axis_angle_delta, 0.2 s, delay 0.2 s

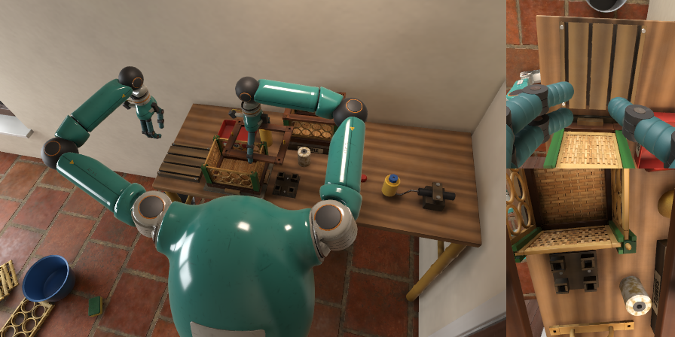R 437 8 200, 0 -1 -100, 99 -17 1, 126, tips 0 -87 138, 12 87 138, -12 87 138. L 457 371 229, 0 0 -100, 99 -15 0, 27, tips 0 23 145, 12 -21 147, -12 -21 146. Base. Camera -303 -187 1106, 56 18 -81, 13 -98 -13

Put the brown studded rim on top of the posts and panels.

right position: -0.3 8.8 -2.7; rotation: 0.40 -0.15 0.90 1.5; thumb: 0.0 1.1 0.5; index: 0.0 -0.9 0.4; middle: 0.0 -0.9 0.4
left position: 0.0 0.0 0.0; rotation: -0.99 -0.12 0.05 0.1; gripper: 2.7; thumb: 0.0 0.0 0.0; index: 0.0 -0.1 0.0; middle: 0.0 0.0 0.0
base: 0.0 0.0 0.0
